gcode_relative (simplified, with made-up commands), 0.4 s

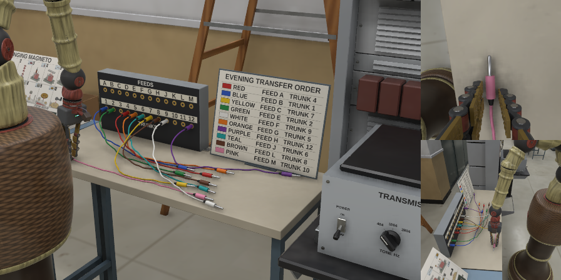R 433 275 29, -5 13 -99, 100 5 -4, 22. Base. Camera -649 -1320 803, 70 61 -36, 65 -76 -1

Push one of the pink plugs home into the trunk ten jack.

G91 G1 X-0.4 Y0.2 Z-3.7
